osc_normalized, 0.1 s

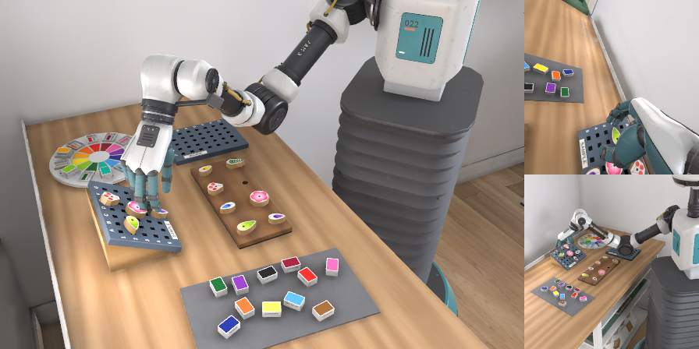R 620 -347 128, -1 -1 -100, 99 15 -1, 40, tips 15 19 124, 24 74 125, 6 75 125, -10 40 66, -21 39 59. Base. Camera 1201 128 703, -74 -34 -58, -42 91 1

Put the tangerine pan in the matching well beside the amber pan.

[0.049, 0.144, -0.014, -0.002, 0.001, 0.113, 0.15, 0.000, 0.000, 0.000, 0.000, 0.000, 0.000, 0.000, 0.000, 0.000, 0.000, 0.000, 0.000, 0.000, 0.000, 0.000, 0.000, 0.000, 0.000]
